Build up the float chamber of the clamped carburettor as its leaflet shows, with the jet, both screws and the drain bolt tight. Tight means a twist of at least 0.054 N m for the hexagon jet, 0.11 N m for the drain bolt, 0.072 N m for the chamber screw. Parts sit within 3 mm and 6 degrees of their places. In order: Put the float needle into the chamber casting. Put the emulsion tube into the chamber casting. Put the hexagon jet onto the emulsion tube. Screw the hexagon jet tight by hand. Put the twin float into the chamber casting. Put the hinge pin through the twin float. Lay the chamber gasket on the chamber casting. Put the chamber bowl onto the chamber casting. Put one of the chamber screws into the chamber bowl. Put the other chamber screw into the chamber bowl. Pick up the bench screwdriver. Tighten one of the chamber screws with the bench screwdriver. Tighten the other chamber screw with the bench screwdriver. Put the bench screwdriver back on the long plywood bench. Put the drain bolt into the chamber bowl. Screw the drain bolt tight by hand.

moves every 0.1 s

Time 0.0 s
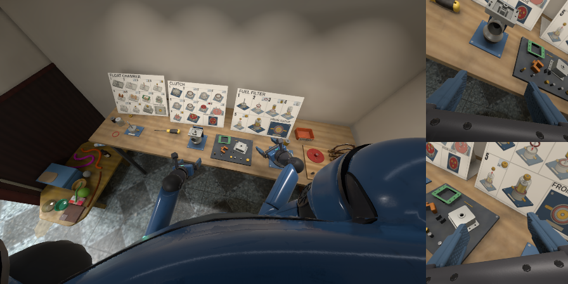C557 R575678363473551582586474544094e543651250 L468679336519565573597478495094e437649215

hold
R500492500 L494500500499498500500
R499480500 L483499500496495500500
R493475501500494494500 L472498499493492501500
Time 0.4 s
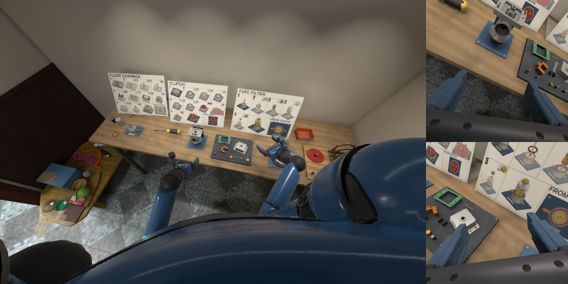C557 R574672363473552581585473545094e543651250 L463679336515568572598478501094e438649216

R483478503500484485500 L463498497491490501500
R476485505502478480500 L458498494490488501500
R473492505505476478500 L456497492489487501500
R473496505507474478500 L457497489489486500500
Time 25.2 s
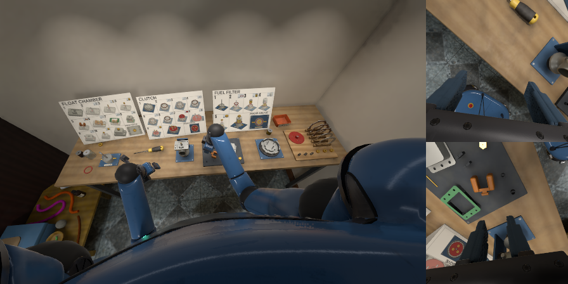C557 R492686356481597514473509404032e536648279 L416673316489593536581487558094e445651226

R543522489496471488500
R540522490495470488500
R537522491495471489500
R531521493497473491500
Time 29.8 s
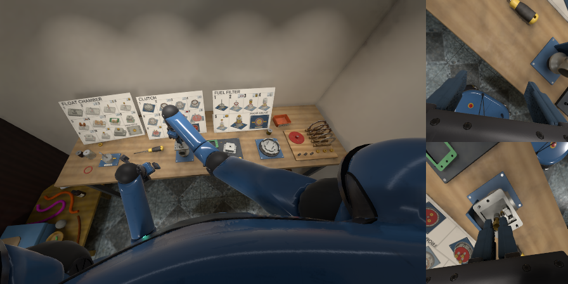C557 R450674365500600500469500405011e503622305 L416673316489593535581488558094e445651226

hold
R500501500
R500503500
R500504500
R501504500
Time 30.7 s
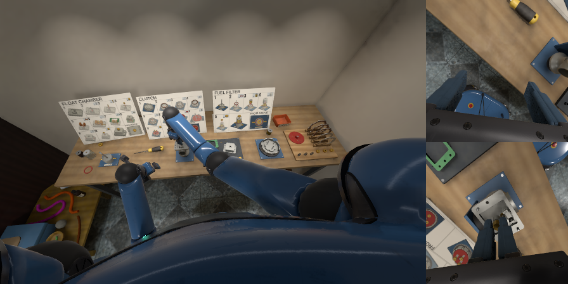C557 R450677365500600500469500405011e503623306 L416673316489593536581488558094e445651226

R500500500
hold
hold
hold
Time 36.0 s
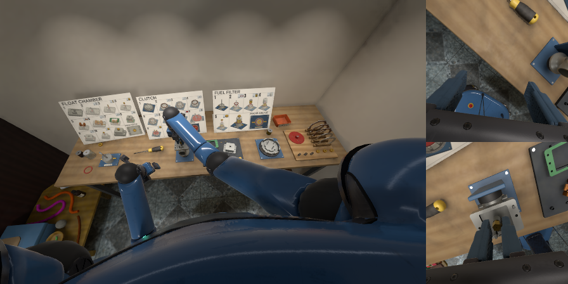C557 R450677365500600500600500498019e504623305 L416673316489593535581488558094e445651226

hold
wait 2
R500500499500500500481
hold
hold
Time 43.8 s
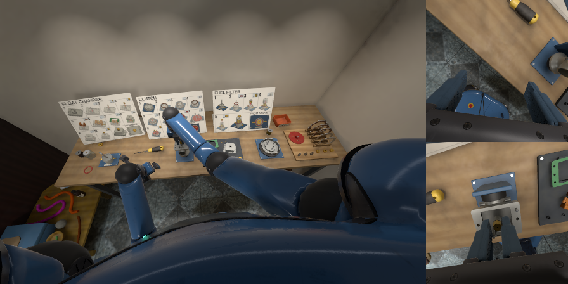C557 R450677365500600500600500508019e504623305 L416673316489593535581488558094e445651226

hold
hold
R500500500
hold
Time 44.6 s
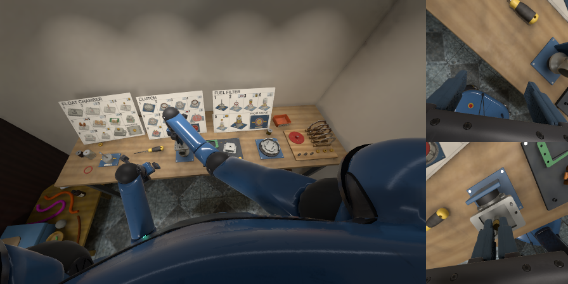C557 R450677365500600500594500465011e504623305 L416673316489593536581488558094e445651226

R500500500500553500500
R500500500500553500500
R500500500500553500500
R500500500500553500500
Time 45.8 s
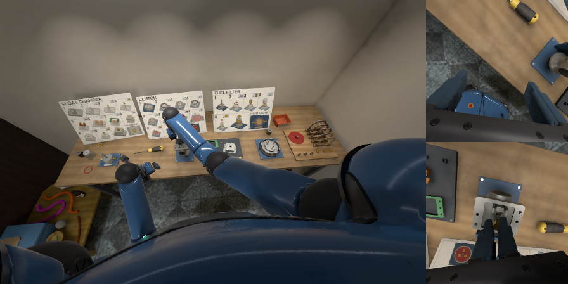C557 R450677365500600500411500455011e503623305 L416673316489593536581488558094e445651226

R500500500501553500500
R500500500501553500500
R500500500500553500500
R500500500500553501500
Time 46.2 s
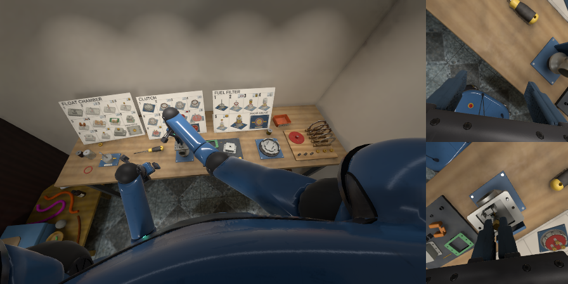C557 R450677365501600500409500542011e503623305 L416673316489593536581488558094e445651226

R500500500500553501500
R500500500500553500500
R500500500500552500500
R500500500500553500500
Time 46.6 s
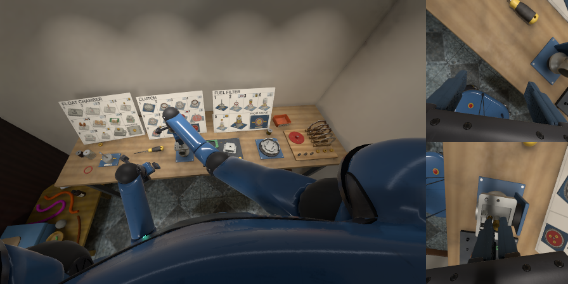C557 R450677365500600500468500595011e504623305 L416673316489593536581488558094e445651226

R500500500500553500500
R500500500500553500500
R500500500500541500515
R500500500500520500508
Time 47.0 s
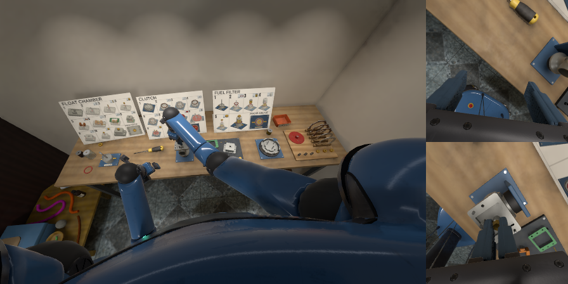C557 R450677365500600500540500592011e504623305 L416673316489593536581488558094e445651226

hold
hold
R500499500501487500500
R500499500501466500500
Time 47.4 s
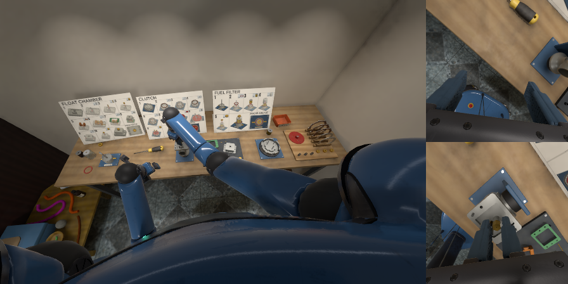C557 R450677365500600500537500593019e504623305 L416673316489593535581488558094e445651225

R500500499500452500500
R500500500500448500500
R500500500500447500500
R500499500500447500500
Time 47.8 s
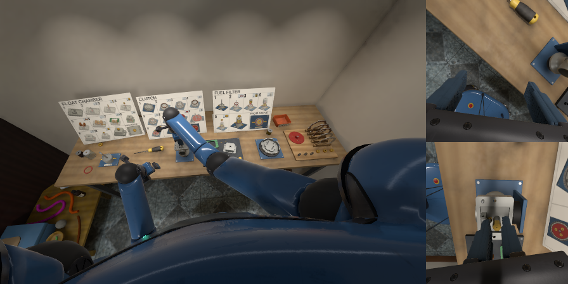C557 R450677365500600501472499596019e504623305 L416673316489593536581488558094e445651226

R500499500500447499500
R500500500500447499500
R500500499500447500500
R500500500500447500500
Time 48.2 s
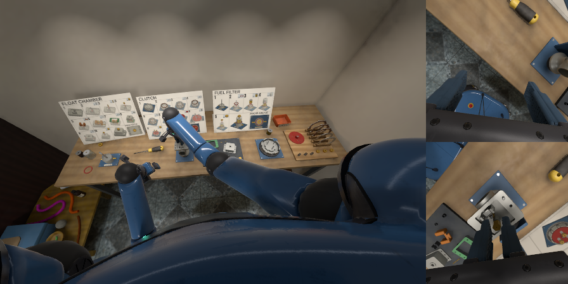C557 R450677365500600501407500537019e504623305 L416673316489593535581488558094e445651226

R501500500500447500500
R500499500500448500500
R500499500500447499500
R500499500500447499500
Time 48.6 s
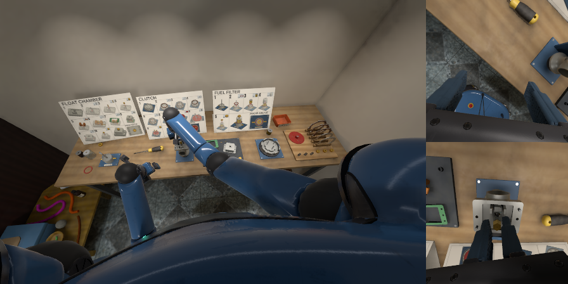C557 R450677365500600501409500459019e504623305 L416673316489593535581488558094e445651225

R500500499500447500500
R500500499500447500500
R500500500500447500500
R500500500500447500500
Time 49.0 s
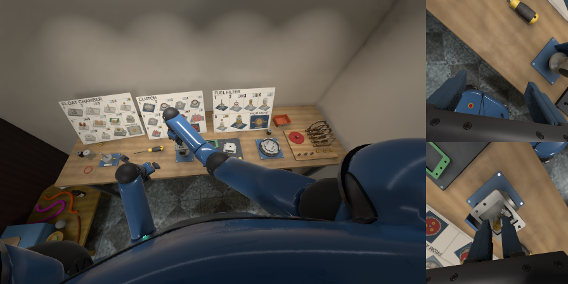C557 R450677365500600500467500406019e504623305 L416673316489593536581488558094e445651226

R500500500500448499500
R500499500500448499500
R500499500500447500500
R501500500500447500500
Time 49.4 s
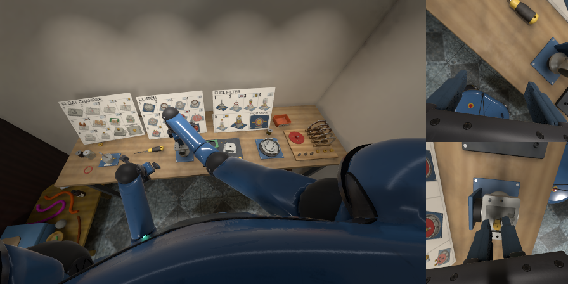C557 R450677365500600500545500411019e504623305 L416673316489593535581488558094e445651225

R501500500500447500500
R500500500500447500500
R500500500500447500500
R500499499500447500500
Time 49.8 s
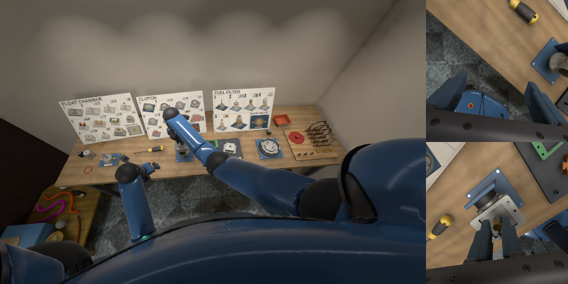C557 R450677365500600500595500470019e504623305 L416673316489593535581488558094e445651226

R500499499500459500500
R500500500500480500500
R500500500
hold
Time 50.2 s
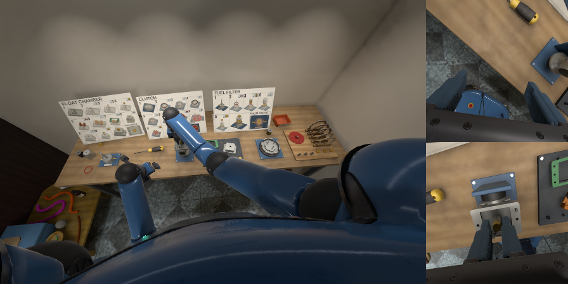C557 R450677365500600500600500508019e504623305 L416673316489593535581488558094e445651226

hold
R500500500500500500481
hold
hold
hold
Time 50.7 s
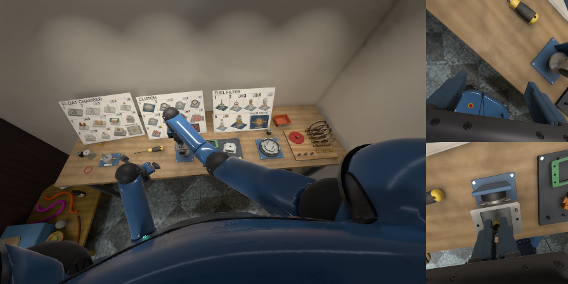C557 R450677365500600500600500508011e504623305 L416673316489593535581488558094e445651226

hold
hold
R500499500500512500500
R500499500500534500500
R500499500500548500500
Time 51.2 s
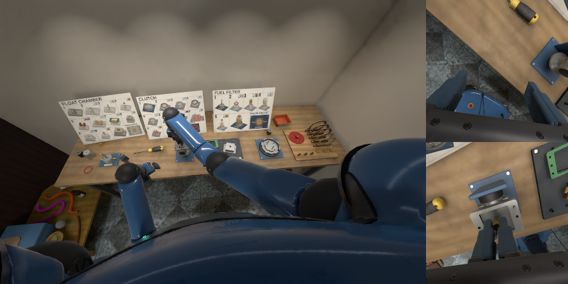C557 R450677365500600500599500484011e504623305 L416673316489593535581488558094e445651225

R500499500500552500500
R500499500500553500500
R500499500500553500500
R500499500500553500500
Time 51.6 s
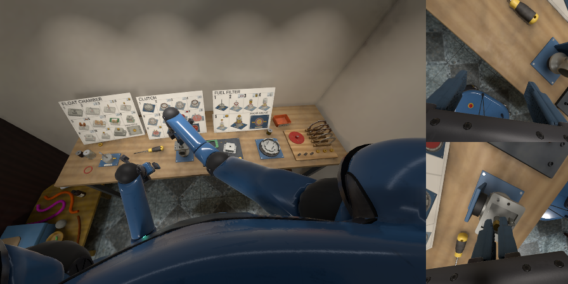C557 R450677365500600500557500418011e504623305 L416673316489593535581488558094e445651226

R500499500500553500500
R500499500500553500500
R500499500501553500500
R500499500501553500500
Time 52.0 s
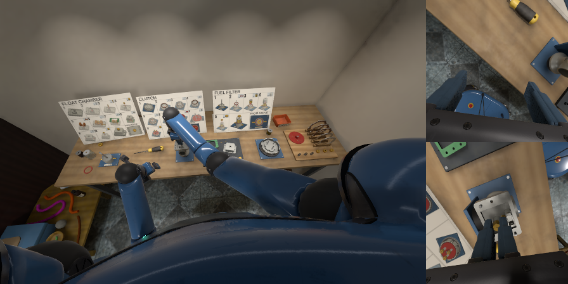C557 R450677365500600500481500402011e504623305 L416673316489593535581488558094e445651225

R500499500500553500500
R500499500500553500500
R500499500500553501500
R500499500500553501500
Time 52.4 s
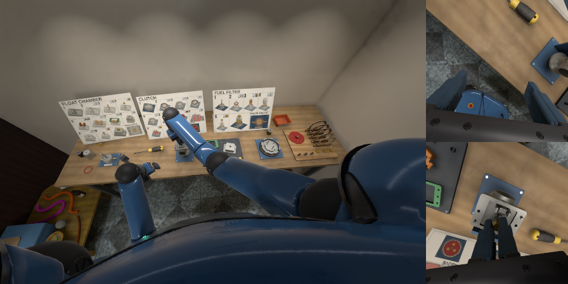C557 R450677365500600500422500438011e504623305 L416673316489593535581488558094e445651226

R500499500500553500500
R500499500500553500500
R500499500500553500500
R500499500500553500500
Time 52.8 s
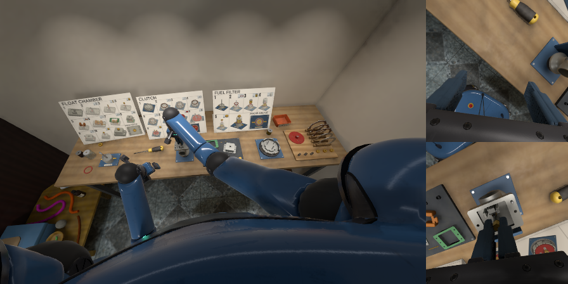C557 R450677364500600500403500523011e504623305 L416673316489593535581488558094e445651226

R500499500500553500500
R500499500500553500500
R500499500500553500500
R500499500501553500500
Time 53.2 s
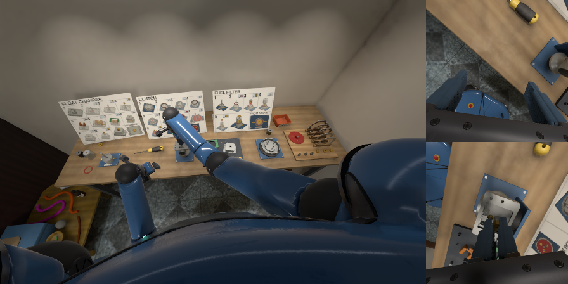C557 R450677364500600500450500586011e504623305 L416673316489593535581488558094e445651225

R500499500501553500500
R500499500500553500500
R500499500500553501500
R500499500500541500515
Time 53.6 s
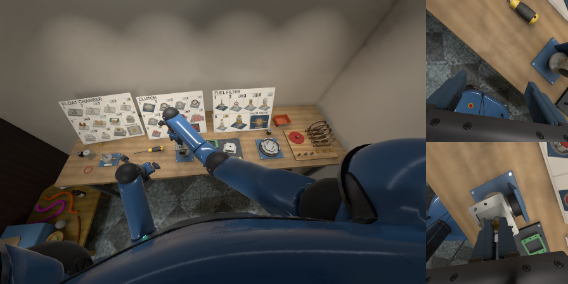C557 R450677365500600500528500596011e504623305 L416673316489593535581488558094e445651225

R500499500500519500508
hold
hold
R500500500500500500500
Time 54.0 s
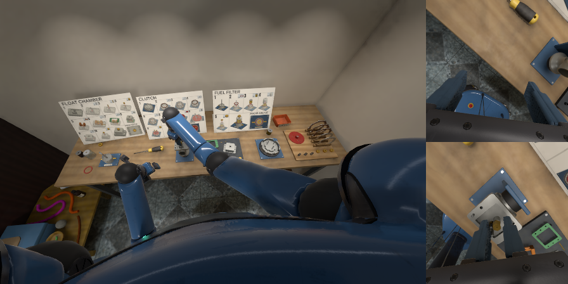C557 R450677365500600500543500590022e504623305 L416673316489593535581488558094e445651226

hold
R501500499500488500500
R501500499500467500500
R500500500500452500500
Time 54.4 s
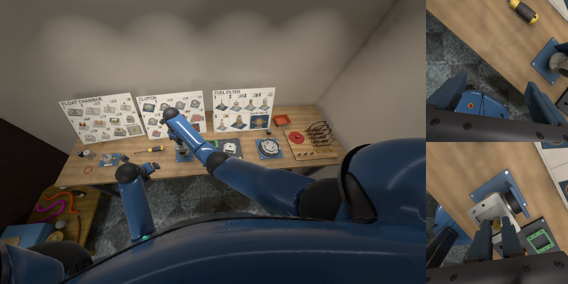C557 R450677364500600500522500598019e504623305 L416673316489593535581488558094e445651225

R500499500500447500500
R500499500500447500500
R500500500500448500500
R500500500500447500500
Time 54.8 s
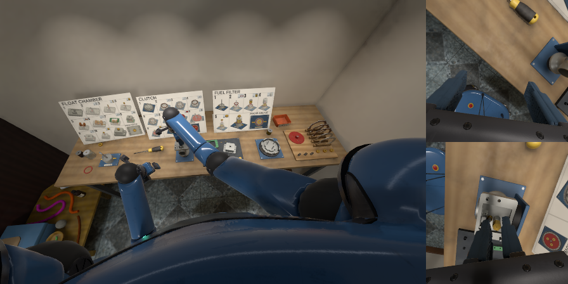C557 R450677365500600500445500583019e504623305 L416673316489593535581488558094e445651226

R500500499500447500500
R500500499500447500500
R500499500500447500500
R500499500500447500500
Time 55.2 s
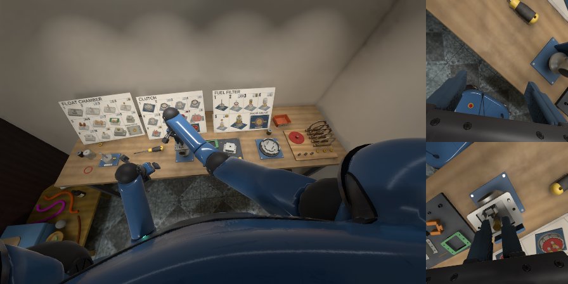C557 R450677365500600500402500518019e504623305 L416673316489593535581488558094e445651226

R500500500500447500500
R500500500500447500500
R500500500500447500500
R500499500500447500500
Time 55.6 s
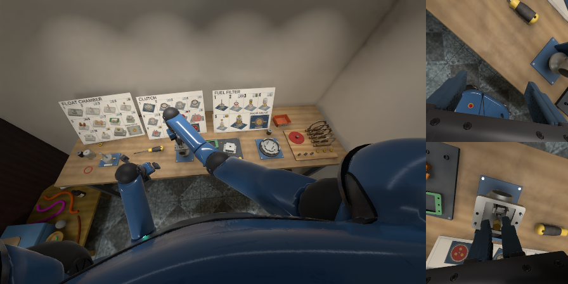C557 R450677365500600500419500441019e504623305 L416673316489593535581488558094e445651226

R500499500500447500500
R500500500500448500500
R501500500500447500500
R501500500501447500500
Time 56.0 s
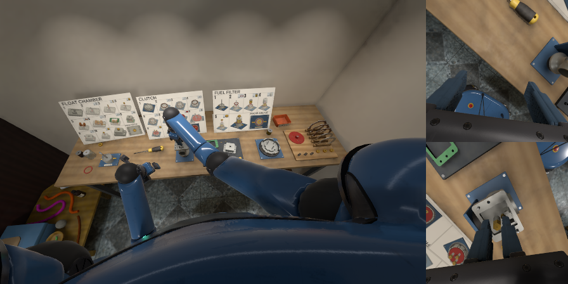C557 R450677365500600500486500401019e504623305 L416673316489593535581488558094e445651226

R500500499501447500500
R500499499500447500500
R500499500500447499500
R500500500500447500500
